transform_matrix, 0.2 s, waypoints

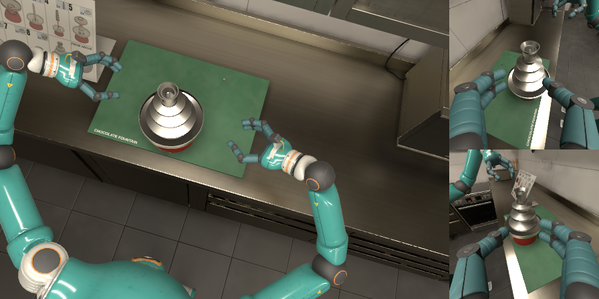R 546 -124 1175, 30 89 -34, 95 -32 0, 50, tips 0 -34 145, 12 33 147, -12 33 146. L 578 238 1190, 32 -78 -54, -94 -33 -7, 60, tips 0 39 146, 12 -38 147, -12 -38 147. Base. Camera 171 -125 2090, 33 3 -94, 30 -95 8
right matrix: 0.112 0.948 0.299 0.546 0.326 -0.319 0.890 -0.124 0.939 -0.002 -0.345 1.175; gripper: 0.050; thumb: 0.000 -0.034 0.145; index: 0.012 0.033 0.147; middle: -0.012 0.033 0.146
left matrix: 0.123 -0.941 0.316 0.578 -0.525 -0.332 -0.783 0.238 0.842 -0.069 -0.535 1.190; gripper: 0.060; thumb: 0.000 0.039 0.146; index: 0.012 -0.038 0.147; middle: -0.012 -0.038 0.147
base: 0.000 0.000 0.000

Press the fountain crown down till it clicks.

right matrix: 0.112 0.948 0.299 0.546 0.327 -0.319 0.890 -0.124 0.939 -0.002 -0.345 1.175; index: 0.012 0.033 0.146
left matrix: 0.124 -0.938 0.325 0.560 -0.396 -0.347 -0.850 0.274 0.910 -0.023 -0.414 1.173; gripper: 0.061
